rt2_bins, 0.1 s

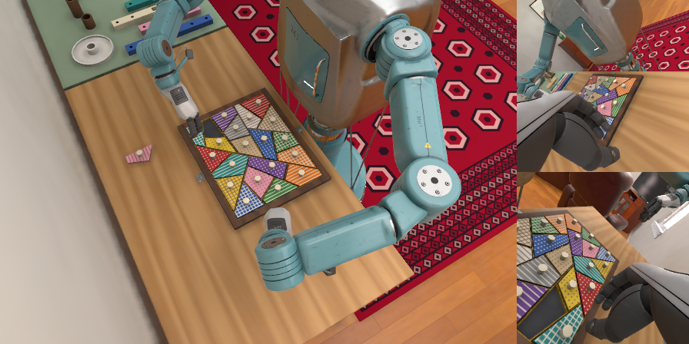R 472 -32 89, -1 0 -100, -2 100 0, 25, tips 15 26 125, 21 67 126, 4 67 125. L 450 398 182, 0 1 -100, 42 91 0, 25, tips 15 -27 125, 21 -67 126, 4 -66 126. Base. Camera 614 622 986, -22 -42 -88, -87 49 -1

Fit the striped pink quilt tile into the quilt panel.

0 151 123 128 128 128 118 187 128 128 128 128 128 128 128 128 128 128 128 128 128 128 128 189 128 128 128 128 128 128 128 128 128 128 128 128
